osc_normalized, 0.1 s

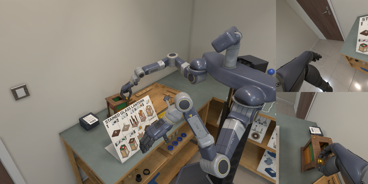R 530 -468 210, -1 0 -100, 96 -28 -1, 18, tips 14 31 124, 24 63 125, 6 63 125, -10 40 60, -21 40 54. L 535 209 363, 0 0 -100, -100 0 0, 96, tips 15 12 123, 21 -106 124, 4 -106 125, -13 -107 122, -28 -104 102. Base. Camera 733 759 963, -20 -84 -49, -96 26 -4

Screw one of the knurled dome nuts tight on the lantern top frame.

[0.000, 0.000, 0.000, -0.004, -0.004, -0.204, 0.93, 0.000, 0.000, 0.000, 0.000, 0.000, 0.000, 0.000, 0.000, 0.000, 0.000, 0.000, 0.000, -0.002, 0.007, -0.007, 0.000, 0.000, 0.000, 0.000, 0.000, 0.000, -1.00, 0.000, 0.000, 0.000, 0.000, 0.000, 0.000, 0.000, 0.000, 0.000, 0.000, 0.000, 0.000, 0.000, 0.000, 0.000, 0.000, 0.000, 0.000]
